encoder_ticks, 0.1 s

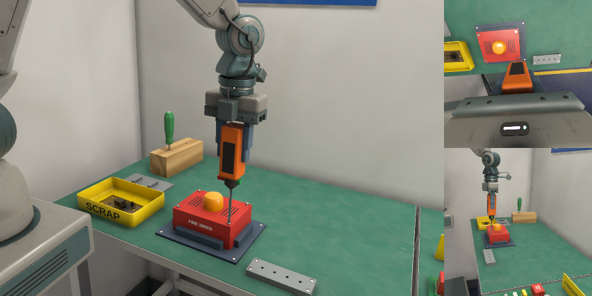R joints 60 18 13 113 -4 50 -39, 349 -333 229, 1 0 -100, -11 -99 -1, 42. Torso joints 548. Base. Camera -272 -551 486, 87 34 -35, 38 -93 4
2730,2251,2191,3331,1997,2616,1604,42,548,0,0,2048

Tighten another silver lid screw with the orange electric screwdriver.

2729,2249,2192,3334,1990,2614,1595,31,547,0,0,2048
